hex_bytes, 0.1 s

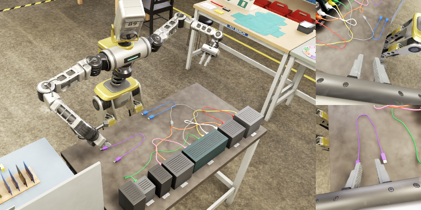R -177 1172 1050, 41 83 38, 69 0 -73, 33. L 377 1061 1679, -43 71 -56, -79 1 62, 26. Base. Camera 1289, 5 65 76, 100 -8 0

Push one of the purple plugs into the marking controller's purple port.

7AB8BB88C81D7DC7E3B3A800800800800800800C40800800800
